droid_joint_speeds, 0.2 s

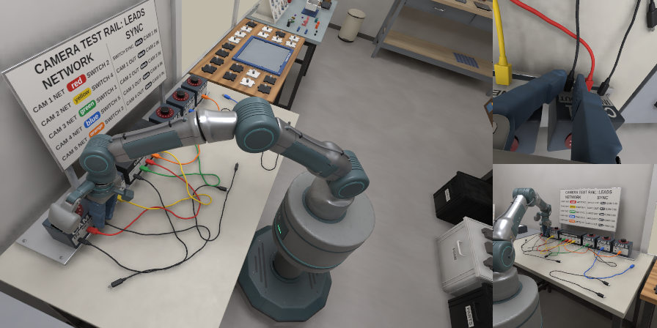R joints -7 53 58 12 59 24, 776 141 54, 15 20 -97, 35 90 24, 15. Torso joints 56. Base. Camera 503 562 842, -16 -65 -74, -98 5 17

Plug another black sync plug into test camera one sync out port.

[-0.10, -0.16, 0.04, 0.10, 0.18, -0.33, 0.69, 0.000, 0.000, 0.000, 0.00]
